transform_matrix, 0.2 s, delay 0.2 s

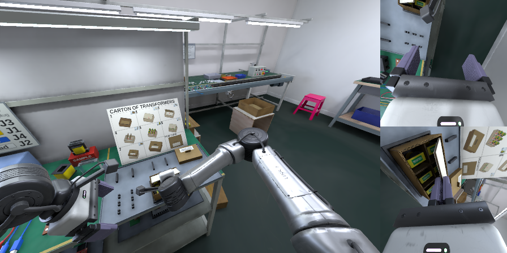R 540 -216 117, 73 -27 -63, 59 -20 78, 3. L 485 -9 253, -4 -41 -91, -97 24 -6, 94. Base. Camera 225 -61 610, 61 -57 -55, -69 -73 0
right matrix: 0.334 0.594 0.731 0.540 0.943 -0.201 -0.267 -0.216 -0.012 0.779 -0.627 0.117; gripper: 0.003
left matrix: -0.244 -0.969 -0.042 0.485 -0.879 0.239 -0.411 -0.009 0.408 -0.064 -0.911 0.253; gripper: 0.094
base: 0.000 0.000 0.000

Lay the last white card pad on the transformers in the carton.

right matrix: 0.334 0.595 0.731 0.540 0.943 -0.201 -0.266 -0.216 -0.011 0.778 -0.628 0.117; gripper: 0.024
